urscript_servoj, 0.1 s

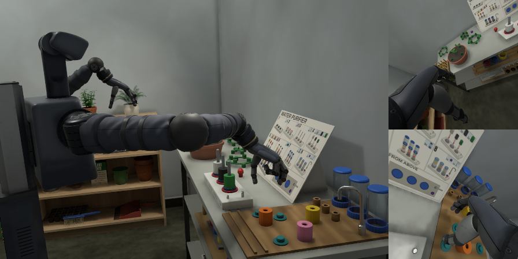R joints 99 63 -105 98 57 -73 80, 592 -402 106, -1 1 -100, 80 -61 -1, 63, tips 15 7 125, 24 86 125, 6 86 126, -10 41 66, -21 40 59. L joints 90 89 -50 120 96 -90 23, 404 378 313, 0 0 -100, -98 18 0, 96, tips 15 12 123, 21 -106 124, 4 -106 125, -13 -107 122, -28 -104 102. Torso joints 598. Base. Camera -161 -1179 502, 51 83 -20, 84 -53 -5
servoj([1.7302, 1.0978, -1.8285, 1.7120, 0.9980, -1.2806, 1.3876]) # right
rq_move(87) # right
set_thumb([0.015, 0.007, 0.125]) # right
set_index([0.024, 0.086, 0.125]) # right
set_middle([0.006, 0.086, 0.126]) # right
set_ring([-0.010, 0.041, 0.066]) # right
set_little([-0.021, 0.040, 0.059]) # right
servoj([1.5683, 1.5510, -0.8764, 2.1001, 1.6767, -1.5676, 0.4031]) # left
rq_move(0) # left
set_thumb([0.015, 0.012, 0.123]) # left
set_index([0.021, -0.106, 0.124]) # left
set_middle([0.004, -0.106, 0.125]) # left
set_ring([-0.013, -0.107, 0.122]) # left
set_little([-0.028, -0.104, 0.102]) # left
set_torso([0.598])
set_base([0.000, 0.000, 0.0000])

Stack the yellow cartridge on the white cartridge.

servoj([1.7357, 1.1312, -1.8692, 1.5912, 1.0241, -1.1683, 1.2718]) # right
set_thumb([0.015, 0.008, 0.125]) # right
set_ring([-0.010, 0.040, 0.066]) # right
set_little([-0.021, 0.039, 0.060]) # right
servoj([1.5705, 1.5477, -0.8746, 2.0979, 1.6766, -1.5723, 0.4036]) # left
set_torso([0.597])
set_base([0.000, 0.000, 0.0005])
